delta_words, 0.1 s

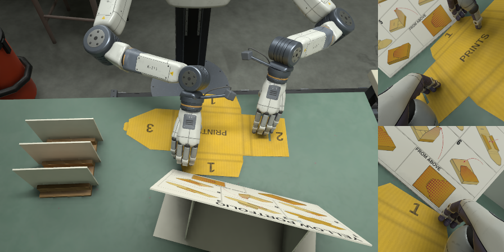R 33 810 388, -2 99 -14, -14 -15 -98, 69, tips 15 -1 124, 21 84 126, 4 82 126, -12 84 122, -28 79 109. L 253 811 522, 2 100 8, 24 -8 97, 96, tips 15 12 123, 21 -106 124, 5 -104 126, -13 -107 121, -28 -104 102. Camera 832, 3 86 51, 100 -3 0

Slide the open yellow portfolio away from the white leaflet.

R left 1 up 11 tipnear 2 close 23t500514501i500488500m500488500r500488500l500493500 L right 1 down 11 away 1 tipaway 2t500500501i500500500m500501501r500500500l500500500
